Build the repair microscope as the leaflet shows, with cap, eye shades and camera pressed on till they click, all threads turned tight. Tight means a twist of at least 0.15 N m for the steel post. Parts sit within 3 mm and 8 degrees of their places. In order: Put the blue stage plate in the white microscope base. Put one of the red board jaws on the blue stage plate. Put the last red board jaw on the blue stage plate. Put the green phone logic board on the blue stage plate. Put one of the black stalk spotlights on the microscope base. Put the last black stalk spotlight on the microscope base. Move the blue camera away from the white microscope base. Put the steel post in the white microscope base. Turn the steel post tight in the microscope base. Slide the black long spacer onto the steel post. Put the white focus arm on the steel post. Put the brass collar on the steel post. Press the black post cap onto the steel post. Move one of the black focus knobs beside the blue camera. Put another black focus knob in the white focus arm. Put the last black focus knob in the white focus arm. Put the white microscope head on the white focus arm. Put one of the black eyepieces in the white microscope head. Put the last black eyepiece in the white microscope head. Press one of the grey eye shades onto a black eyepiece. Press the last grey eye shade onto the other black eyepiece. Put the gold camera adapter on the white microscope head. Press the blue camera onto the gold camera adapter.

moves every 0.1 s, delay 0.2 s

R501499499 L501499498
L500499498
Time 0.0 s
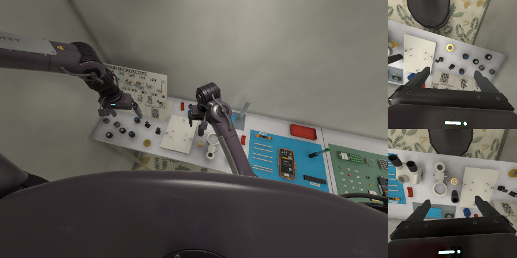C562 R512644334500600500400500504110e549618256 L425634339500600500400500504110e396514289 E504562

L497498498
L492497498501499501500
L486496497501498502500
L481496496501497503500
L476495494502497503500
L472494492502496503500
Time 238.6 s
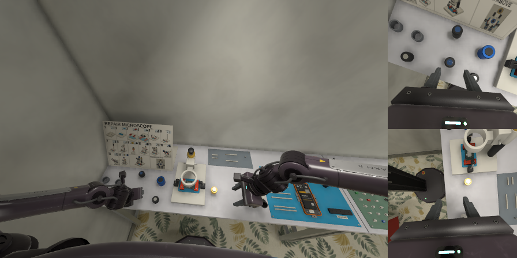C547 R544655302466594503506499600052e626553271 L427685312493593536598500520056e377569262 E505548

hold
hold
hold
hold
hold
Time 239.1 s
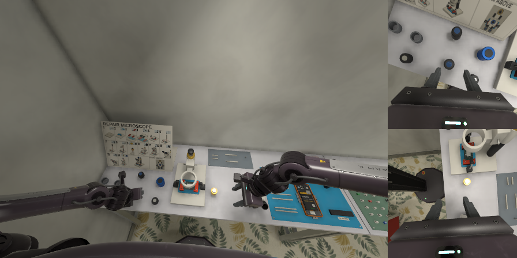C548 R544655300466594502506500600052e626553268 L427685310493593536598500520056e377569259 E505548

hold
R501500501
L500500499
R500499498 L495499498501499501500
L488499498503498501500
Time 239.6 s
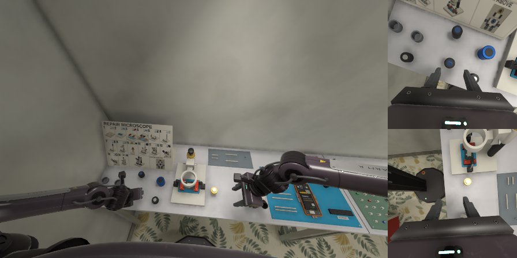C548 R544655300466594502506500600052e626553268 L427685310493593536598500520056e377569259 E505548

L476501499505496502500
L465504500507493503500
L454506501510491503500
L446507501512490504500
L444506501512490504500
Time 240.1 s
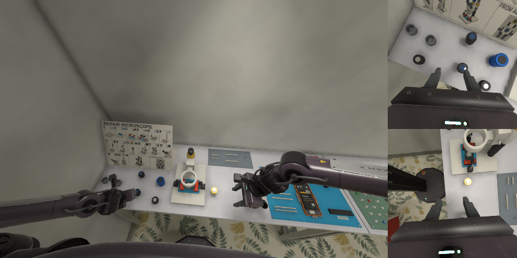C548 R544655300466594502506500600052e626553268 L411687310485588544595502530056e375566255 E505548

L450505501512492503500
L460506500510493503500
L472508500507495502500
L486509500504497501500
L495509499
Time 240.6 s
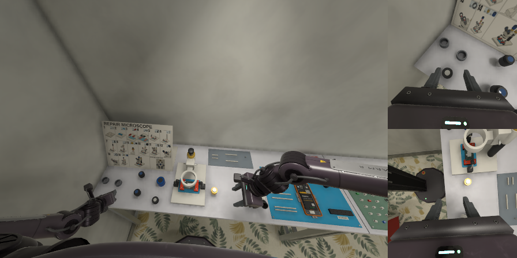C547 R544655300466594502506500600052e626553269 L387691311472577557590500544056e375568253 E505548

R501500499 L500505499
hold
hold
hold
hold
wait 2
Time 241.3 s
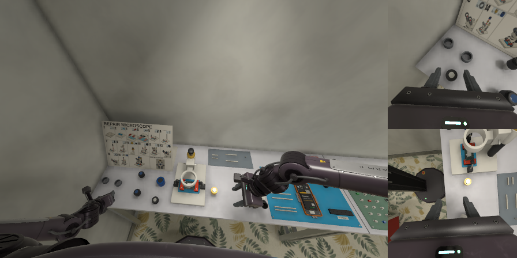C548 R544655300466594502506500600052e626553268 L385694310471577557589500545056e376570253 E505548

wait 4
L501503499
L501508499
L501515499
L501519498
L501517498
L501512499
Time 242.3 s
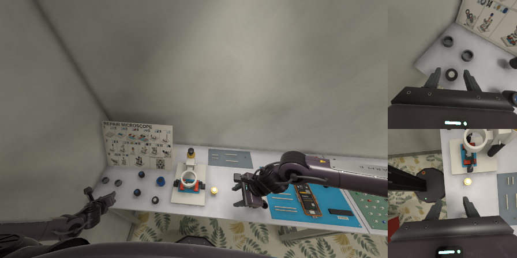C548 R544655300466594502506500600052e626553268 L385699311471577557589500545056e378575255 E505548

L501505499
hold
L500499499
hold
R501500499500500500504 L500499499500500500460
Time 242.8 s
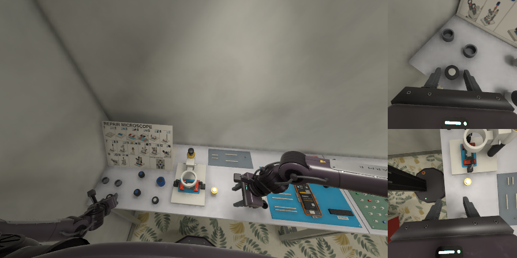C548 R544655300466594502506500600052e626553268 L386703310471577557589500545056e379578256 E505548

L501499499500500500460
L501499499500500500460
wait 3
R500499499
hold
L500499499500500500460
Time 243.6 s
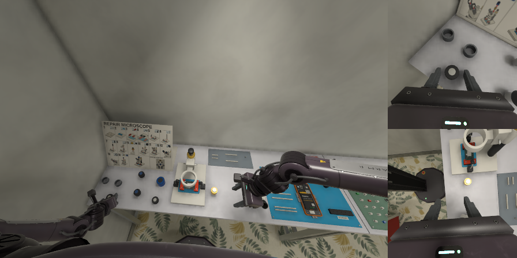C548 R544655300466594502506500600056e626553268 L386703310471577557589500545041e379578256 E505548

hold
R500500499 L500498500
R496500499501501501500 L500492499
R490501499501502502500 L501486500500499500500
R479505500502504503500 L501483507499493499500
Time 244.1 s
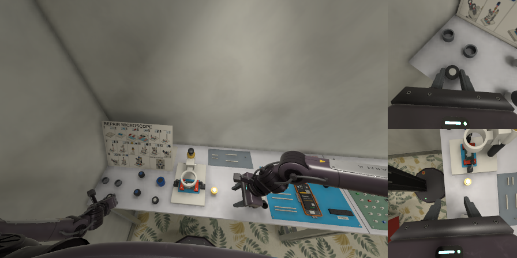C548 R543655300465594503507499600056e626553269 L385702310471577557589500545035e379577255 E505548

R469509503503506504500 L500482515498485498500
R460513504504508506500 L499482522498476498500
R454516504504509508500 L499481527498471499500
R450517504504510509500e477527523 L500480528499470500500e508509518
R447518504505511510500e473531522 L500479526500471502500
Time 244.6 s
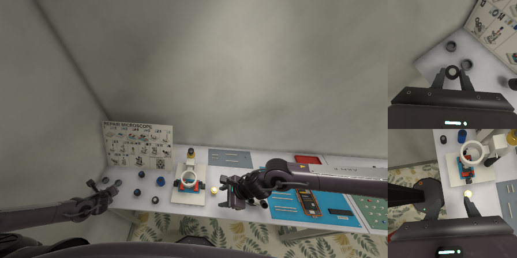C548 R522662302456589513521496598056e619562278 L385691321454579540566499575035e378573257 E505548

R446519503505511510500 L500482522501476503500
R446519503504510510500 L500486516501480502500
R447519504504510510500 L500490510501486502500
R447520504504510510500 L500493505500492501500
R447520504504509510500 L501497501500496501500
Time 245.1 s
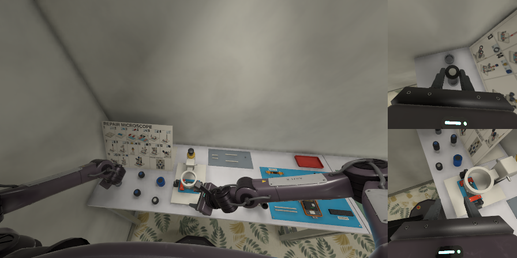C548 R492673303445578529540495591056e601581286 L384684331440577522534500594035e384582265 E505548

R448519505503508510500
R448519506503507509500
R448519507503505507500
R452518507502504506500
R457516507502503505500
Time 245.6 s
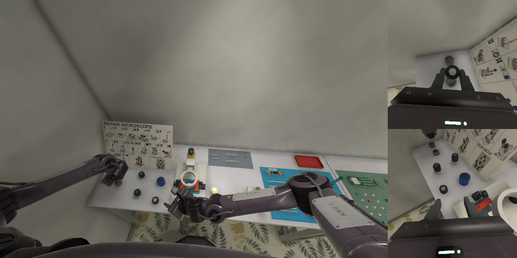C548 R465683306438568539552498586056e577600285 L384684331439577520532500595035e386583266 E505548

R467514505501502503500
R477514504501501502500
R489512502501501501500
R497510500
R501505499
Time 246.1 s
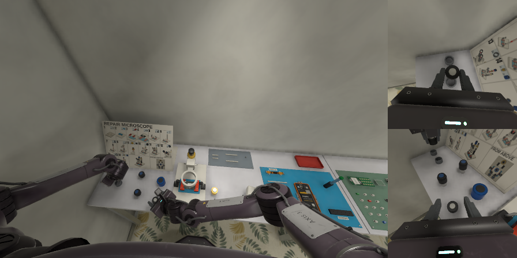C548 R449692309436564542555500583056e560607281 L385684331439577520532500595035e386583266 E505548

hold
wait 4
L501498499
R501500499
hold
hold
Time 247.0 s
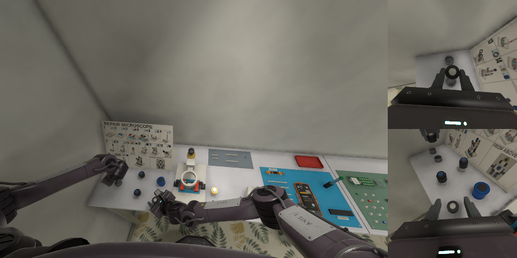C548 R449693309436564542555500583056e559608280 L385684331439577520532500595035e386583266 E505548

R501503498
R502509498
R502515498
R501518498
R501516498
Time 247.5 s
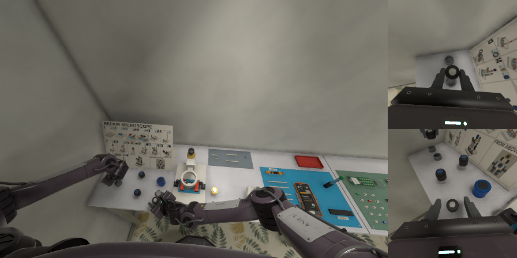C548 R449699308436564542555500583056e557609278 L385684331439577520532500595035e386583266 E505548

R501512498
hold
R502501499
hold
hold
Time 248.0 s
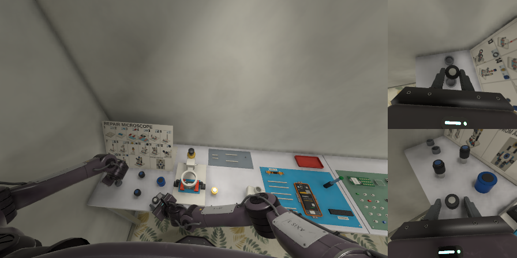C548 R449703308436564542555500583056e554611276 L385684331439577520532500595035e386583266 E505548

hold
R500499499
R500499499500500500460
R501499499500500500460
R501499499500500500460
R501499499500500500460
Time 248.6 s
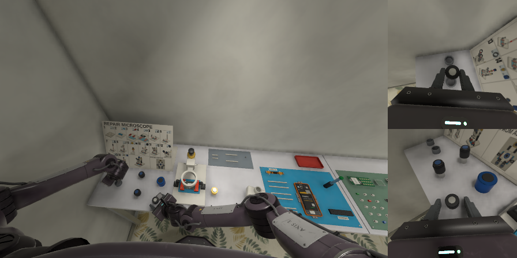C548 R449703308436564542555500583052e554611275 L385684331439577520532500595035e386583266 E505548

R501499499500500500463
hold
R501495499 L504499500501501498500
R501489499 L510499501503502496500
R506484497499502502500 L521498504505505492500
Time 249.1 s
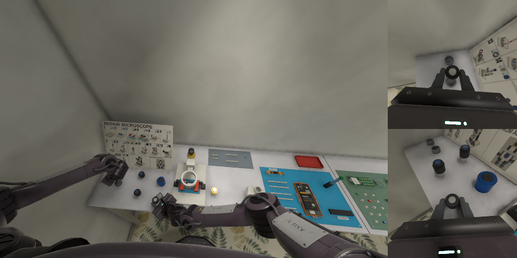C548 R449702308436565542555500583034e554610276 L385684332440577521532499595035e386583266 E505548

R516481494496507506500 L534497506508509486500
R528477490493514512500 L546496508512512480500
R540474486490519516500 L558494509514515474500
R547473486489522519500 L566492511515517471500
R550472488489522521500 L569491511516518470500
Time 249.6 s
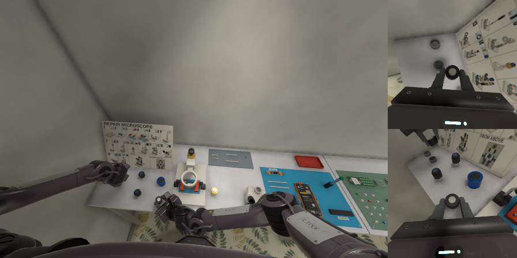C548 R463690304435559549571522567034e572610275 L409682337477585547545466583035e380575260 E505548

R551472492488521523500e548494478 L569490511517518469500
R552472497488520523500 L568489510516518469500
R552473503488519523500 L568489510515518469500
R551474511489519523500 L568488509515518469500
R549476521489518524500 L566487507514518470500
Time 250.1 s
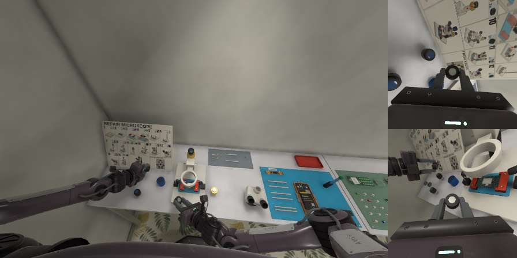C547 R488676303435547560573561532034e598606263 L442678344535566567537425555035e380578258 E505548

R545481530489516524500 L562487505513518471500
R539487541490515525500e516486497 L555488503511516475500e528534514
R531493548490514525500 L544490502508512480500
R523499551490513525500 L533493501506509486500
R515504549490512525500 L522496499503505493500
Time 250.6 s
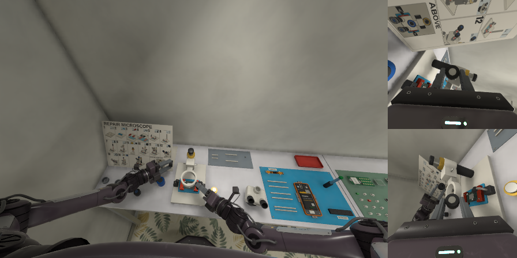C548 R511667325437530572537593494034e610599258 L474671348578520559505404526035e393595264 E505548

R508506542491511523500 L515498498
R504506534492509520500 L510499498500500499500
R499505524494506515500 L507499497
R493503513497503508500 L505499498
R491501505
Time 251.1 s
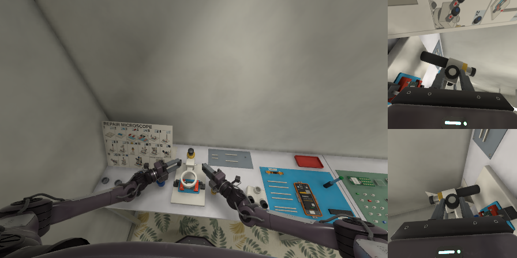C548 R513670345440519578500597477034e601606260 L481670348581515557501403524035e397600265 E505548

R492500501 L502500499
R494499499
R496499499500500500500
R497499499
hold
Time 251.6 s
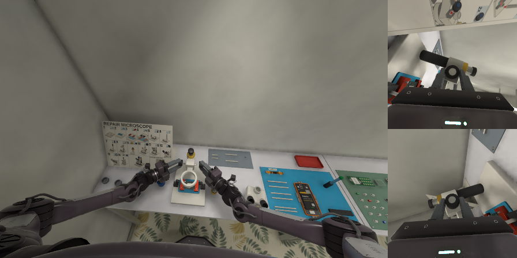C548 R509671346441519578499597476034e598607261 L482671348581515557501403524035e398600265 E505548

hold
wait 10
R500498499
hold
hold
hold
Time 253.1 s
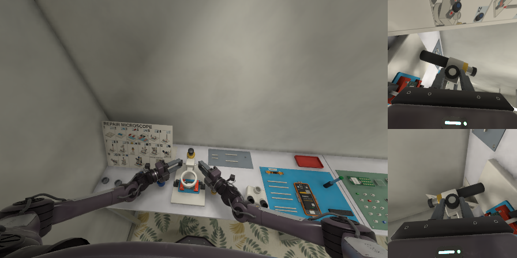C548 R509671346441519578499597476034e598607261 L481671348581515557501403524035e398600265 E505548

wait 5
R500500498 L501499498501500501500
R499500497 L501499497
R499500497 L502499497
R498500498 L504499498
R497500499 L505499499
R496499500 L505499499
R496499500 L505499498
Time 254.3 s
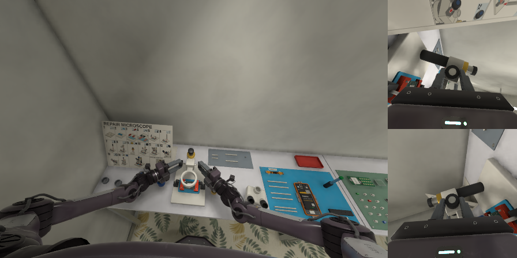C548 R508671345440519578499597476034e597608261 L483671347580516557502403524035e398600265 E505548

R496499500e496500505 L505499498
R495499500e496500506 L506499499
R494499500 L508499499
R492499500 L509499498
R492499500 L511499498
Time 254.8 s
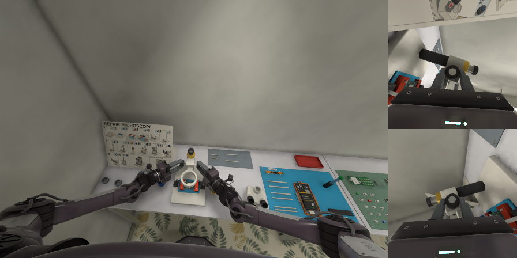C547 R506671346441519579499597476034e596608262 L484671347580516558502403524035e399600266 E505548

hold
hold
hold
R492499500 L512499498
R489499500 L515499498
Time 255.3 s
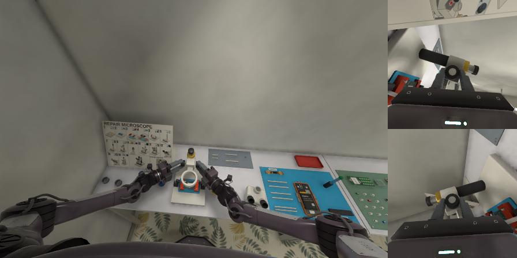C547 R506671346441519579499597476034e595609263 L485671347580516558502403523035e399601266 E505548

R488499500 L516499498
R489499499 L517499498
R488499499 L519499498
R486499499 L520499498
R484499499 L518499498
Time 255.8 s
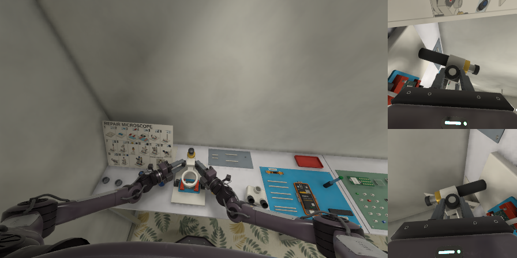C547 R504671347443519580499597476034e594609263 L487671348579516559503403523035e400601266 E505548

R483499499 L517498498
hold
L516498498
R487499499 L512498499
R491499498 L508498499
R495499498 L504498499
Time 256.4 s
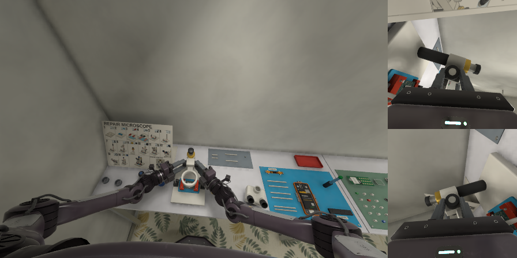C547 R504671347444519580499597476034e593610263 L487671348579517559503403523035e400602267 E505548

R498499498 L501498500
hold
hold
R500499499500500500500 L501499499
hold
